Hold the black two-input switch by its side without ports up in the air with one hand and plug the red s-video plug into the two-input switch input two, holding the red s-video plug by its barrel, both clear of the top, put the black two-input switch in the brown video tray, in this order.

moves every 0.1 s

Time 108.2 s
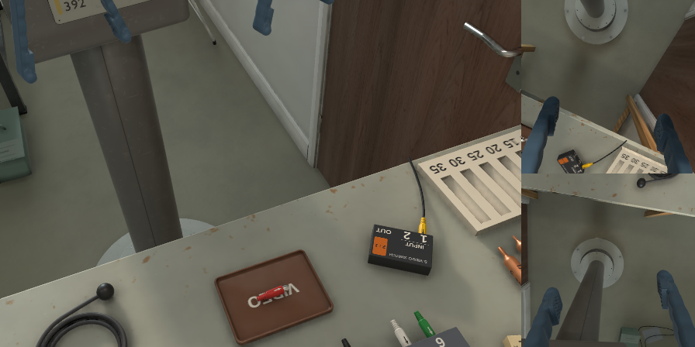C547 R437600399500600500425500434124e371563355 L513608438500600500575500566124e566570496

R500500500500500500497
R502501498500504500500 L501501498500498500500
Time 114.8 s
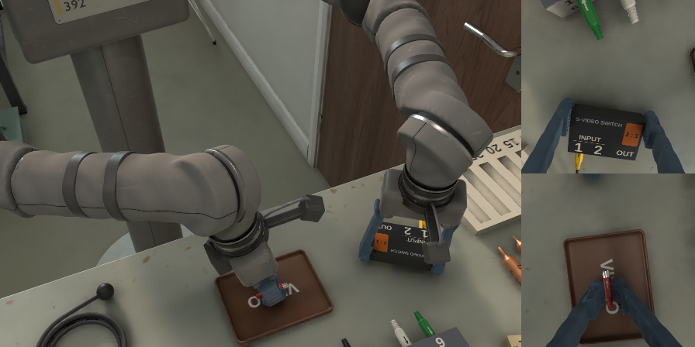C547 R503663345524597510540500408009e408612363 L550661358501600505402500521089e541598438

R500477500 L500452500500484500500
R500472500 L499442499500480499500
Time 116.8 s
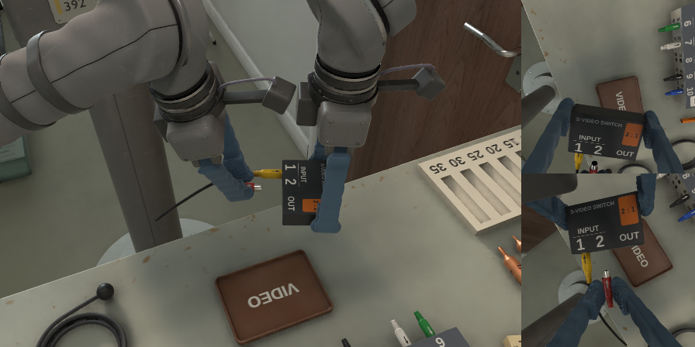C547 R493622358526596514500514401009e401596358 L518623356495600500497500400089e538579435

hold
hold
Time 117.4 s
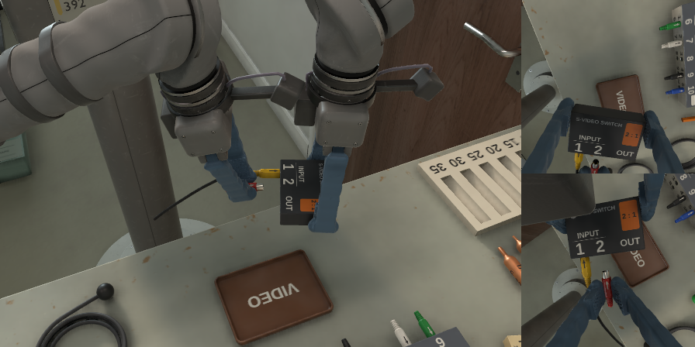C547 R494622358522597508501508400009e403594358 L518623356495600500497500400089e538579435

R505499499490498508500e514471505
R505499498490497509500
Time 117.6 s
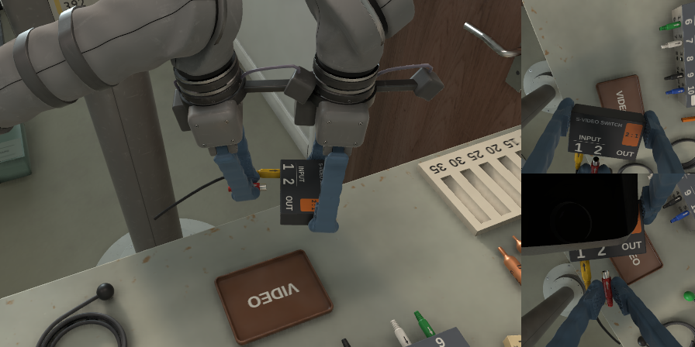C547 R495622358516599503502502400009e406589359 L518623356495600500497500400089e538579435

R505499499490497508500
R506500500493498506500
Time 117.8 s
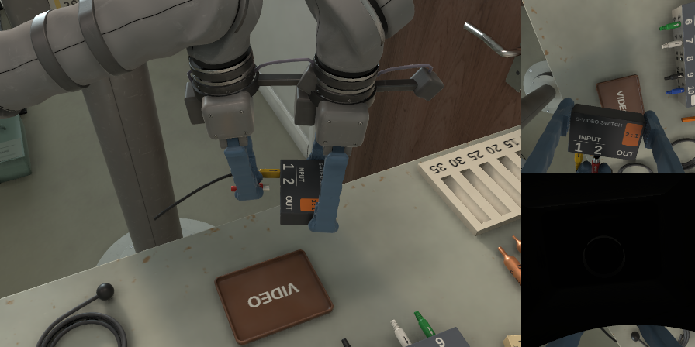C547 R496622358511599497504497400009e408584360 L518623356495600500497500400089e538579435

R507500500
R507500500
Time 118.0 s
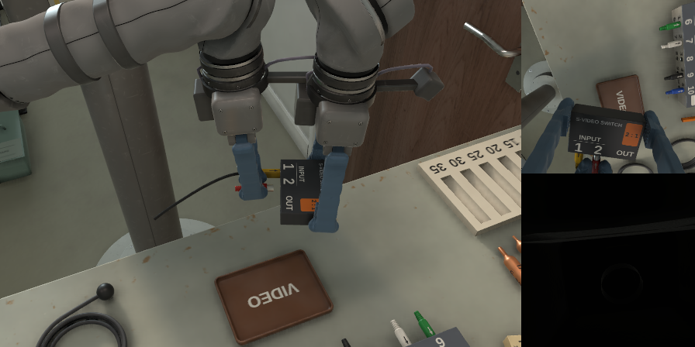C547 R497622358509599495504495400009e411582361 L518623356495600500497500400089e538579435

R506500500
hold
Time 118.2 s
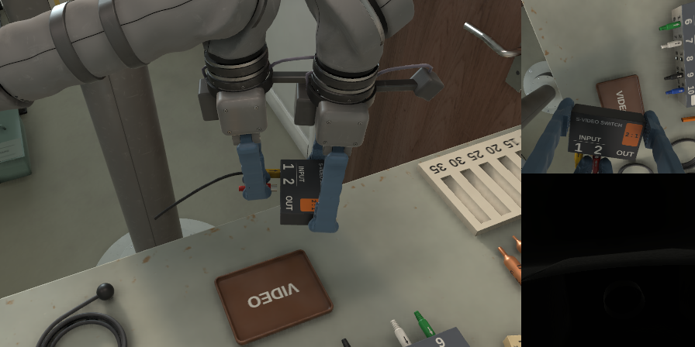C547 R498622358509599495504495400009e412582362 L518623356495600500497500400089e538579435

hold
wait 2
R501500500
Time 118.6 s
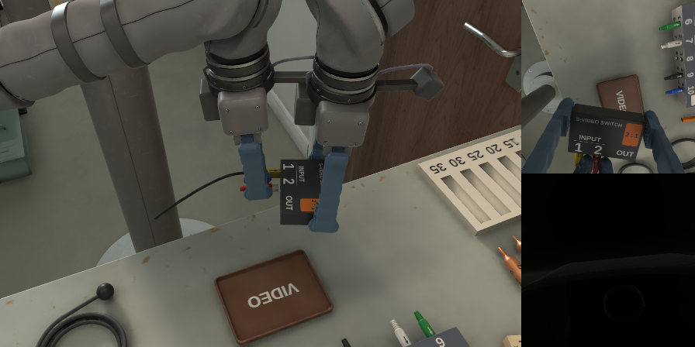C547 R498622358509599495504495400009e412582362 L518623356495600500497500400089e538579435

R502500500
R503500500500500499500
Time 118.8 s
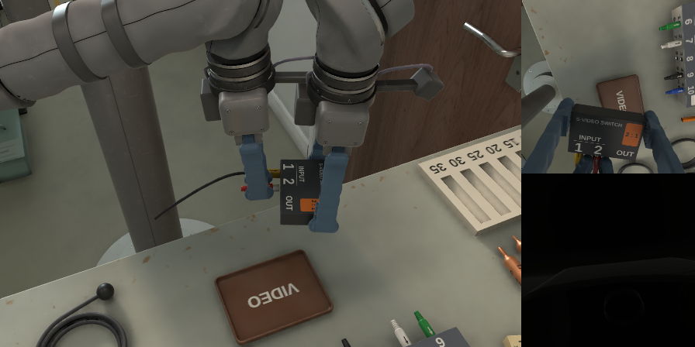C547 R499622358510599495504495400009e413582362 L518623356495600500497500400089e538579435

R504500500500501498500
R505501500500501497500
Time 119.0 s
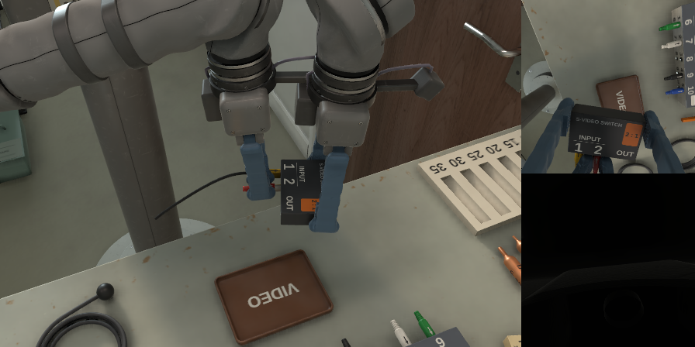C547 R499622358511599495504495400009e413582362 L518623356495600500497500400089e538579435

hold
hold
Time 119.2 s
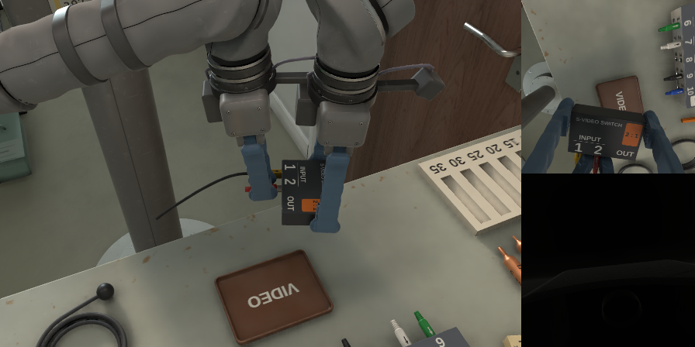C547 R500622358512599495503495400009e413583362 L518623356496600500497500400089e538579435

hold
hold
R503500500500501498500
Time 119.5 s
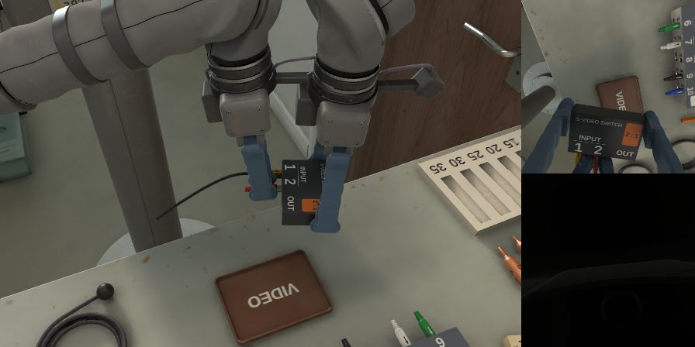C547 R500622358512599495503495400009e412583362 L518623356496600500497500400089e538579435

R506500500500502497500
R508500500500501495500
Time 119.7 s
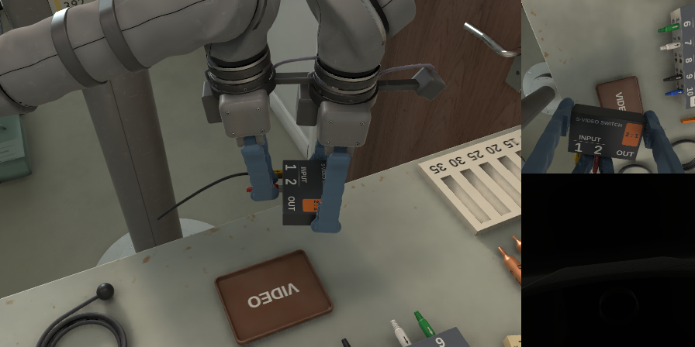C547 R501623358514599496502495400009e412584362 L519623356496600500497500400089e539579435

R509500500500501494500 L497499500
R510500500500500495500
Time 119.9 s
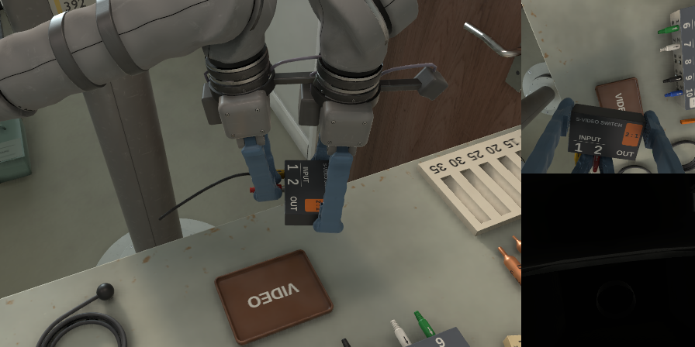C547 R502623358517598496501495400009e412585362 L519623356496600500497500400089e539579435

R510500500
hold
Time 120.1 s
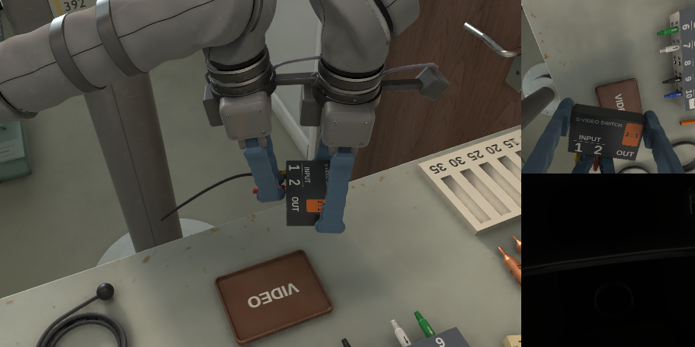C547 R503623358518598496501495400009e412586362 L520623356496600500497500400089e539579435

hold
R501499501
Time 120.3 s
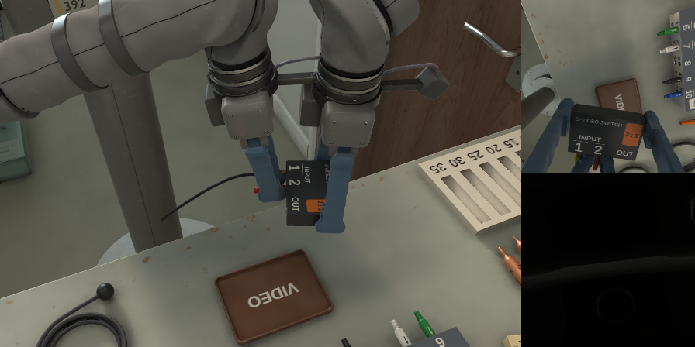C547 R503623358518598496501495400009e412586362 L520623356497600500497500400089e539579435

R497499501499500501500
R495499501
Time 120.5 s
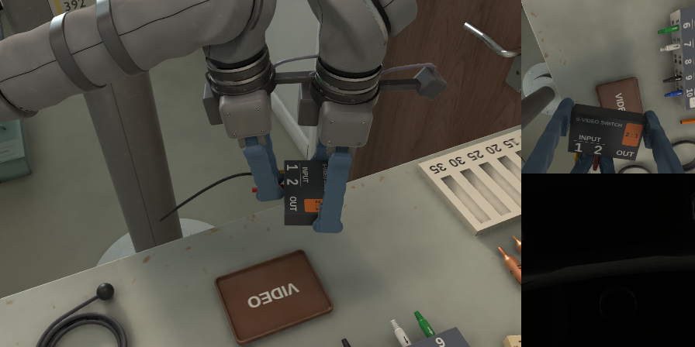C547 R502623358517598495501495400009e412586362 L519623356496600500497500400089e539579435

R494500500500499502500
R496500500
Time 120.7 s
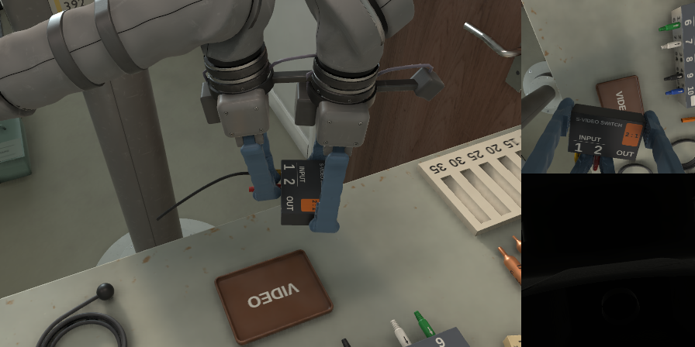C547 R501622358516599495502495400009e411585362 L518623356495600500497500400089e538579435

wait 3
R500500499
R501500499500500500505
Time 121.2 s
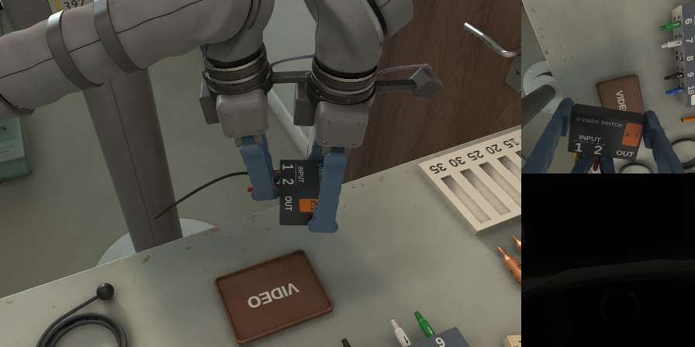C547 R501622358516599496502495400009e411585361 L518623356495600500497500400089e538579435

hold
R501500499
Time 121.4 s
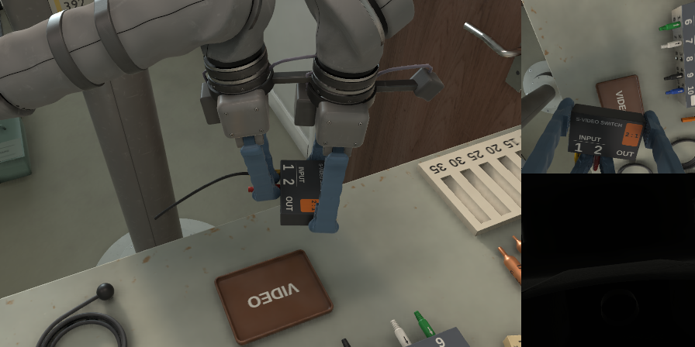C547 R501622358516599496502495400010e411585362 L518623356495600500497500400089e538579435

hold
hold
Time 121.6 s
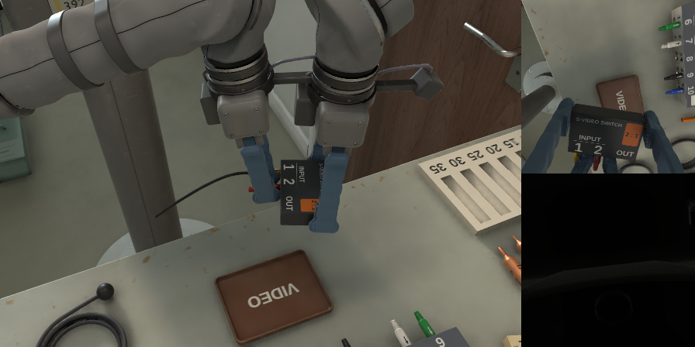C547 R501622357516599496502495400014e412585362 L518623356495600500497500400089e538579435

R499497500
R497492500
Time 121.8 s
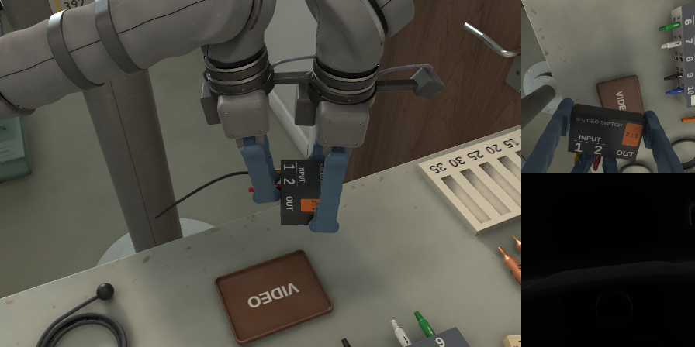C547 R501622357516599496502495400014e412585362 L518623356495600500497500400089e538579435

R494486500
R491480499
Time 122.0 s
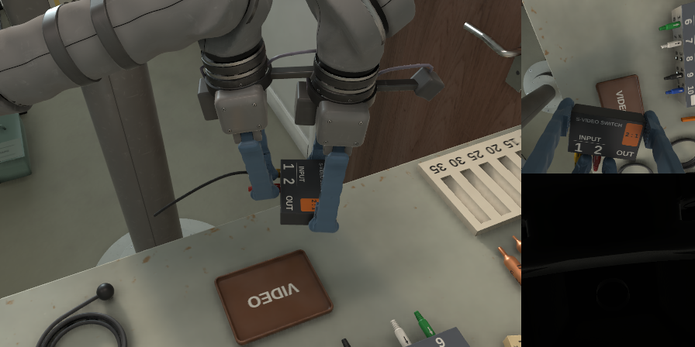C547 R500620357516599495502495400014e411583361 L518623356495600500497500400089e538579435

R486472499
R480465498
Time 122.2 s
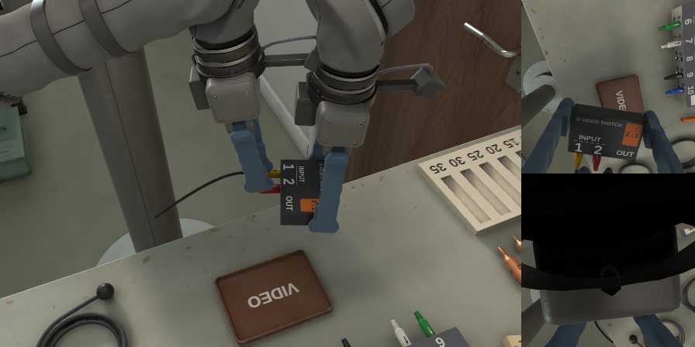C547 R498616357516599495502495400014e409580361 L518623356495600500497500400089e538579435

R469465498500500501500 L498500498500503500500
R459469499500500502500 L497500495500508500500
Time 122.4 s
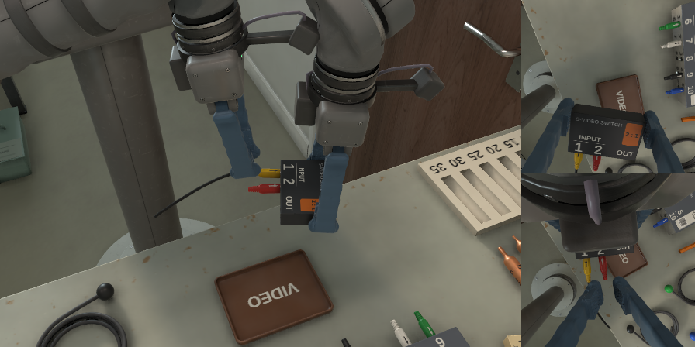C547 R493609357516599495502495400014e405576360 L518623356495600500496500400089e538579435

R449478499501500503500 L494501491500515500500
R444486500501500504500 L492501488500521500500
